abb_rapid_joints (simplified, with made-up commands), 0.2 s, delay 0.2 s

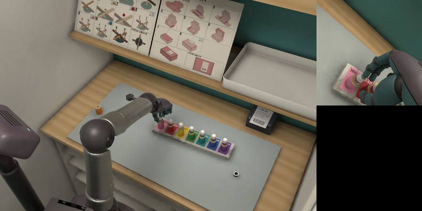R joints 15 11 7 105 -4 27 3, 551 -61 125, 0 -1 -100, 99 -15 0, 25, tips 15 27 124, 24 67 125, 7 67 125, -10 42 61, -22 40 56. Torso joints 589. Base. Camera -416 -421 1277, 65 24 -72, 31 -95 -4
MoveAbsJ [15.3,11.0,7.5,105.5,-4.2,26.5,3.4], v10, fine, tool0;
g_MoveTo 25.2;
Set_thumb [14.9,26.8,123.9];
Set_index [23.8,66.8,125.2];
Set_middle [6.5,67.3,125.4];
Set_ring [-10.4,41.6,61.5];
Set_little [-22.1,39.9,56.1];
Set_torso [588.8];
Set_base [0.0,0.0,0.0];

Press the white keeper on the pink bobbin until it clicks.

MoveAbsJ [15.2,12.8,7.1,107.6,-4.6,22.8,3.7], v60, fine, tool0;
g_MoveTo 25.4;
Set_thumb [14.6,26.2,124.0];
Set_index [23.8,67.5,125.2];
Set_middle [6.5,68.0,125.5];
Set_ring [-10.4,41.6,63.9];
Set_little [-21.9,39.9,58.1];
Set_base [0.1,0.2,0.0];
